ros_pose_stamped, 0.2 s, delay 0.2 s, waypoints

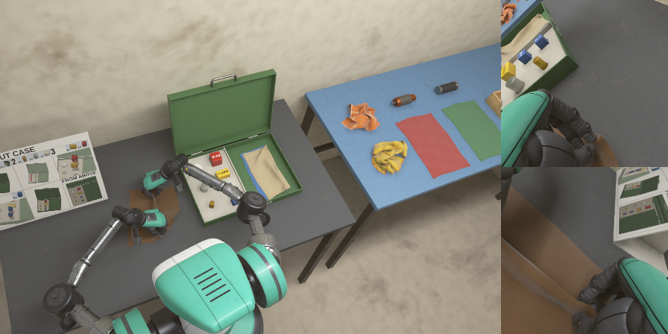R 614 -96 16, 0 2 -100, 31 95 2, 0, tips 15 43 122, 21 56 125, 4 56 124, -13 53 122, -27 55 110. L 448 -32 36, -1 0 -100, 17 99 0, 0, tips 16 -45 122, 21 -58 126, 4 -55 124, -12 -52 122, -28 -53 109. Base. Camera -244 205 1637, 40 -37 -83, -53 -84 12
right_pose: {position: {x: 0.6143, y: -0.0958, z: 0.0164}, orientation: {x: -0.156, y: -0.988, z: -0.009, w: 0.000}}
right_gripper: {position: 0.0000}
right_thumb: {thumb_x: 0.0153, thumb_y: 0.0430, thumb_z: 0.1220}
right_index: {index_x: 0.0206, index_y: 0.0555, index_z: 0.1247}
right_middle: {middle_x: 0.0038, middle_y: 0.0559, middle_z: 0.1238}
right_ring: {ring_x: -0.0126, ring_y: 0.0531, ring_z: 0.1218}
right_little: {little_x: -0.0272, little_y: 0.0555, little_z: 0.1095}
left_pose: {position: {x: 0.4480, y: -0.0321, z: 0.0363}, orientation: {x: -0.084, y: -0.996, z: -0.002, w: 0.004}}
left_gripper: {position: 0.0000}
left_thumb: {thumb_x: 0.0157, thumb_y: -0.0451, thumb_z: 0.1217}
left_index: {index_x: 0.0215, index_y: -0.0575, index_z: 0.1256}
left_middle: {middle_x: 0.0043, middle_y: -0.0549, middle_z: 0.1240}
left_ring: {ring_x: -0.0123, ring_y: -0.0519, ring_z: 0.1216}
left_little: {little_x: -0.0277, little_y: -0.0532, little_z: 0.1093}
base: {forward: 0.0000, left: 0.0000, turn_left: 0.000}

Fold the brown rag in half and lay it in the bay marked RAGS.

right_pose: {position: {x: 0.6146, y: -0.0959, z: 0.0190}, orientation: {x: -0.162, y: -0.987, z: -0.011, w: -0.001}}
right_thumb: {thumb_x: 0.0163, thumb_y: 0.0530, thumb_z: 0.1180}
right_index: {index_x: 0.0207, index_y: 0.0475, index_z: 0.1217}
right_middle: {middle_x: 0.0039, middle_y: 0.0553, middle_z: 0.1230}
right_ring: {ring_x: -0.0126, ring_y: 0.0530, ring_z: 0.1218}
right_little: {little_x: -0.0272, little_y: 0.0541, little_z: 0.1096}
left_pose: {position: {x: 0.4482, y: -0.0322, z: 0.0399}, orientation: {x: -0.084, y: -0.996, z: 0.003, w: 0.004}}
left_thumb: {thumb_x: 0.0169, thumb_y: -0.0537, thumb_z: 0.1185}
left_index: {index_x: 0.0209, index_y: -0.0479, index_z: 0.1223}
left_middle: {middle_x: 0.0046, middle_y: -0.0539, middle_z: 0.1229}
left_ring: {ring_x: -0.0123, ring_y: -0.0517, ring_z: 0.1215}
left_little: {little_x: -0.0276, little_y: -0.0532, little_z: 0.1093}
base: {forward: 0.0001, left: 0.0003, turn_left: 0.000}
